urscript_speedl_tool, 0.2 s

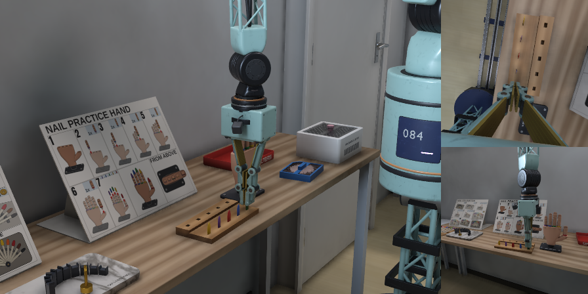R 72 572 1521, 0 100 0, -85 0 53, 0. Camera 623, 0 28 96, 100 0 0

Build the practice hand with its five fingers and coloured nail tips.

speedl(in_tool([0.000, 0.000, -0.039, 0.00, 0.00, 0.00]), a=5)
rq_move(254)
